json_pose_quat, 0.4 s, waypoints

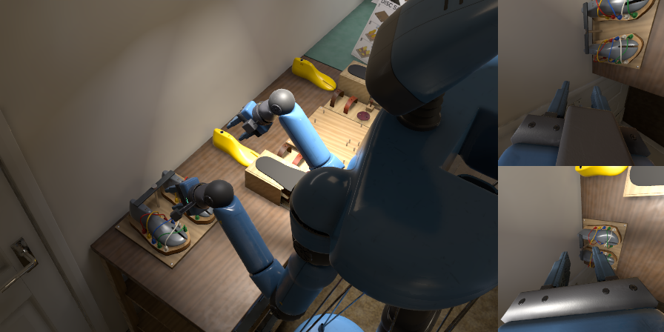R 574 -151 1205, 63 11 -77, -75 -14 -64, 44. L 573 147 1167, 77 1 -64, -62 25 -74, 44. Base. Camera -119 724 2285, 40 -54 -75, -80 -60 0
{"right": {"position": [0.574, -0.151, 1.205], "rotation": [0.261, -0.721, 0.603, -0.220], "gripper": 0.044}, "left": {"position": [0.573, 0.147, 1.167], "rotation": [0.337, -0.555, 0.716, -0.256], "gripper": 0.044}, "base": [0.000, 0.000, 0.000]}

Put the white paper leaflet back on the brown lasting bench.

{"right": {"position": [0.573, -0.152, 1.205], "rotation": [0.262, -0.721, 0.603, -0.220]}, "left": {"position": [0.572, 0.146, 1.167], "rotation": [0.338, -0.555, 0.716, -0.256]}, "base": [-0.001, -0.070, 0.000]}
